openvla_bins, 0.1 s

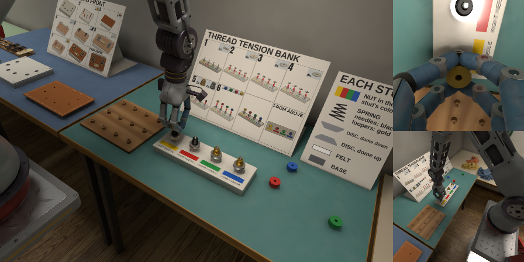R -63 -20 807, -6 79 61, -43 53 -73, 0, tips 19 -7 145, 18 9 145, -18 6 146, -18 -7 146. Base. Camera 575, 6 -78 -62

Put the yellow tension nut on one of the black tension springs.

128 128 128 128 128 128 0 128 128 128 128 128 128 128 128 128 128 128 128 128 128 128
